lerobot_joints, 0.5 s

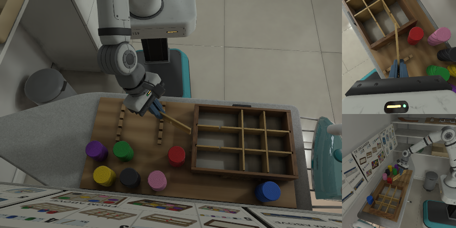R joints 1 23 106 33 42 -81, 614 67 1009, 22 36 -91, 84 -55 -1, 4. Torso joints 495. Base. Camera 892 113 1649, -39 -2 -92, 3 100 -3
{"j1.pos": 1.4, "j2.pos": 23.4, "j3.pos": 105.9, "j4.pos": 32.6, "j5.pos": 42.1, "j6.pos": -81.0, "grip.pos": 4, "t1.pos": 494.9, "forward.pos": 0.0, "left.pos": 0.0, "turn_left.pos": 0.0}

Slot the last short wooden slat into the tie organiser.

{"j1.pos": -8.9, "j2.pos": 23.2, "j3.pos": 106.2, "j4.pos": 22.4, "j5.pos": 29.9, "j6.pos": -43.6, "grip.pos": 0, "t1.pos": 494.9, "forward.pos": 0.2, "left.pos": 0.0, "turn_left.pos": 0.0}
